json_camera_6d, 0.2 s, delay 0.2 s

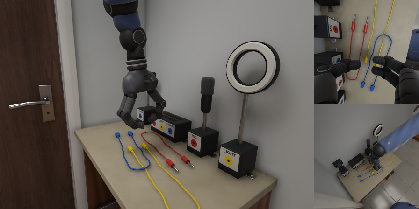R -37 64 594, 12 95 27, -83 25 -50, 26, tips 0 -25 159, 15 24 160, -15 24 160. Base. Camera 304, 2 -97 -23
{"arm": {"position": [-0.037, 0.064, 0.594], "rotation": [0.549, 0.165, -0.819, -0.827, 0.248, -0.505], "gripper": 0.026, "thumb": [0.000, -0.025, 0.159], "index": [0.015, 0.024, 0.160], "middle": [-0.015, 0.024, 0.160]}, "base": [0.000, 0.000, 0.000]}

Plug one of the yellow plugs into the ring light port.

{"arm": {"position": [-0.033, 0.076, 0.606], "rotation": [0.500, 0.247, -0.830, -0.866, 0.164, -0.472], "gripper": 0.026, "thumb": [0.000, -0.025, 0.159], "index": [0.015, 0.023, 0.160], "middle": [-0.015, 0.023, 0.160]}, "base": [0.000, 0.000, 0.000]}
